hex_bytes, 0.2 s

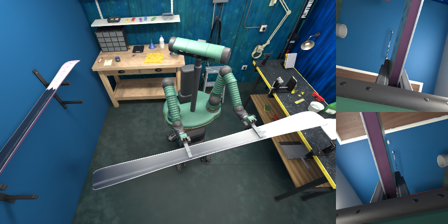R 93 930 399, 27 0 -96, -1 100 0, 17. L 576 932 531, 27 0 -96, 0 -100 0, 14. Base. Camera 1176, -4 77 64, 100 5 0

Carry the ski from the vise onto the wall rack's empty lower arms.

806802802800800800FF67FB800802800800800FFF8AB7E166E
